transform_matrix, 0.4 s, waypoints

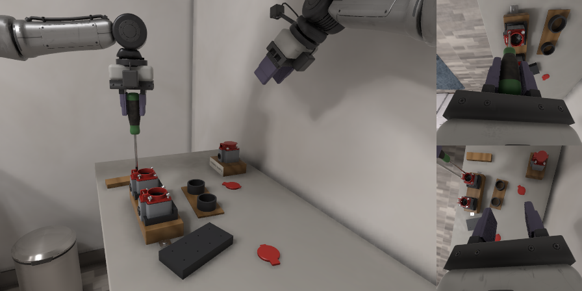R 294 -175 346, 29 60 -74, 91 -42 1, 50. L 198 130 249, -2 -1 -100, 49 -87 0, 29. Base. Camera -353 -271 372, 91 30 -30, 33 -94 4
right matrix: 0.311 0.906 0.287 0.294 0.676 -0.423 0.604 -0.175 0.668 0.006 -0.744 0.346; gripper: 0.050
left matrix: 0.871 0.491 -0.021 0.198 0.491 -0.871 -0.006 0.130 -0.021 -0.005 -1.000 0.249; gripper: 0.029
base: 0.000 0.000 0.000

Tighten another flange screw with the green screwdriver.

right matrix: 0.311 0.906 0.286 0.293 0.680 -0.422 0.599 -0.176 0.664 0.008 -0.748 0.346
left matrix: 0.883 -0.469 -0.014 0.199 -0.469 -0.883 0.003 0.131 -0.014 0.004 -1.000 0.246; gripper: 0.000
base: 0.000 0.000 -0.001
